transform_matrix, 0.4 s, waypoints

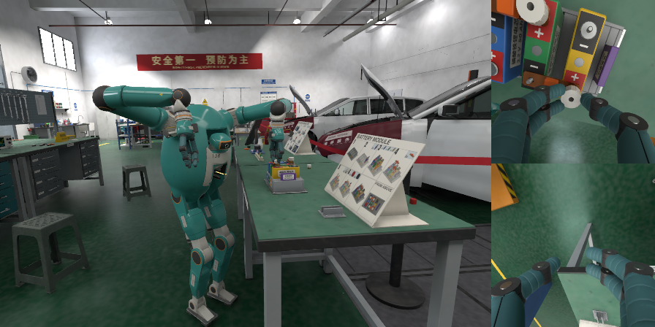R 395 -449 205, 28 -16 -95, -46 84 -28, 31, tips 0 -25 146, 12 24 147, -12 24 147. L 475 26 149, -1 -1 -100, 80 -61 0, 18, tips 0 18 145, 12 -17 147, -12 -18 147. Base. Camera 1101 -1073 378, -58 79 -19, 81 59 -3
right matrix: -0.840 -0.464 0.282 0.395 -0.518 0.841 -0.158 -0.449 -0.164 -0.279 -0.946 0.205; gripper: 0.031; thumb: 0.000 -0.025 0.146; index: 0.012 0.024 0.147; middle: -0.012 0.024 0.147
left matrix: 0.607 0.795 -0.011 0.475 0.795 -0.607 -0.009 0.026 -0.014 -0.003 -1.000 0.149; gripper: 0.018; thumb: 0.000 0.018 0.145; index: 0.012 -0.017 0.147; middle: -0.012 -0.018 0.147
base: 0.000 0.000 0.000

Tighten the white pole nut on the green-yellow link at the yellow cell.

left matrix: 0.999 -0.033 -0.011 0.474 -0.033 -0.999 -0.010 0.025 -0.011 0.011 -1.000 0.149; gripper: 0.004; thumb: 0.000 0.014 0.144; index: 0.012 -0.013 0.146; middle: -0.012 -0.015 0.146
